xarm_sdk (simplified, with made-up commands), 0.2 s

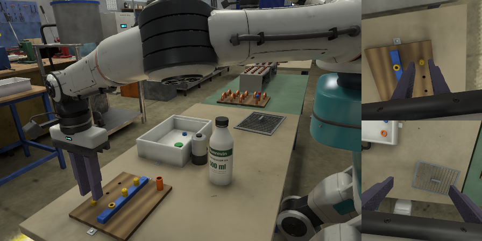R 381 -221 275, 0 0 -100, 0 -100 0, 128. L 569 401 48, 0 0 -100, 100 3 0, 30. Base. Camera 133 704 409, 47 -80 -37, -87 -49 -5
right.set_servo_cartesian([381.1, -220.8, 274.5, -180.0, 0.0, 0.0])
right.set_gripper_position(850)
left.set_servo_cartesian([569.2, 400.8, 47.8, 180.0, 0.2, 91.7])
left.set_gripper_position(202)
base.move(0.0, 0.0, 0.0)

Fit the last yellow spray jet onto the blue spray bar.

right.set_servo_cartesian([381.1, -220.9, 274.4, -180.0, 0.0, 0.0])
left.set_servo_cartesian([568.8, 401.2, 47.4, 179.8, 0.1, 91.7])
base.move(-0.2, 0.0, 0.0)
